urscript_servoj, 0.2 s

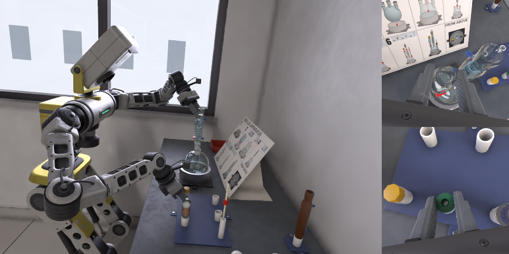R joints 46 57 -55 118 -130 63 31, 486 -192 55, 55 26 -79, 43 -90 0, 25. L joints 86 44 -56 112 -108 86 36, 509 129 303, 62 -30 -73, -44 -90 0, 31. Torso joints 335. Base. Camera 499 -1000 579, -2 96 -29, 99 5 9
servoj([0.7952, 0.9995, -0.9635, 2.0682, -2.2752, 1.1052, 0.5391]) # right
rq_move(198) # right
servoj([1.5081, 0.7655, -0.9736, 1.9482, -1.8890, 1.5067, 0.6326]) # left
rq_move(183) # left
set_torso([0.335])
set_base([0.000, 0.000, 0.0000])

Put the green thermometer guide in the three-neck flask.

servoj([0.8235, 1.0039, -0.9474, 2.0852, -2.2432, 1.1404, 0.5385]) # right
rq_move(255) # right
servoj([1.5275, 0.7801, -0.9553, 1.9675, -1.8595, 1.5319, 0.6404]) # left
